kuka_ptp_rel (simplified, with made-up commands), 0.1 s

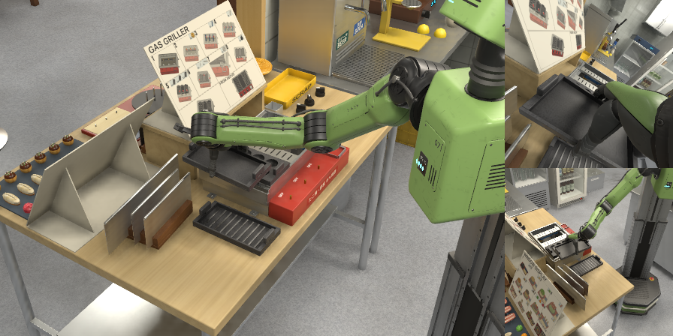R joints 19 41 72 -113 117, 397 -570 994, 2 -10 -99, -73 -69 6, 96, tips 15 -4 125, 21 115 118, 4 115 119, -13 115 117. Torso joints 867. Base. Camera 649 788 2008, -19 -78 -60, -97 24 0

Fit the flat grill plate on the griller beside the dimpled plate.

GRIP(88.7)
SET_base({forward 0.0, left 0.0, turn_left -3.10})
